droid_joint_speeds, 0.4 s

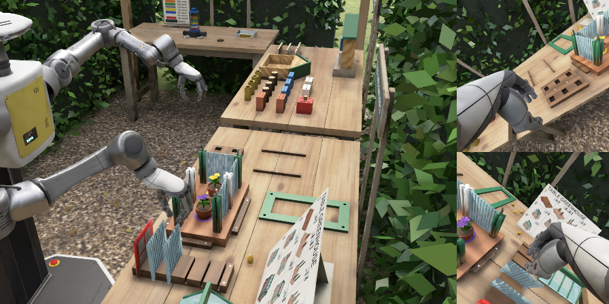R joints 58 66 -54 117 52 -75 65, 675 -274 192, 0 1 -100, 100 -1 0, 15, tips 16 35 134, 25 66 135, 7 66 135, -11 66 132. L joints 29 99 -29 127 72 -54 45, 560 440 240, 1 -1 -100, -100 9 -1, 42, tips 14 -22 134, 25 -80 135, 6 -80 135, -11 -80 132. Torso joints 673. Base. Camera 976 -1226 926, -14 86 -48, 99 15 -1

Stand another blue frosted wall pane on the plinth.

[-0.09, 0.05, -0.05, -0.01, -0.12, 0.02, 0.18, 0.86, 0.000, 0.000, 0.000, 0.000, 0.000, 0.000, 0.000, 0.000, 0.000, 0.000, 0.000, 0.000, 0.00, 0.00, 0.00, 0.00, 0.00, 0.00, 0.00, 0.59, 0.000, 0.000, 0.000, 0.000, 0.000, 0.000, 0.000, 0.000, 0.000, 0.000, 0.000, 0.000, -0.001, 0.000, 0.000, 0.000]
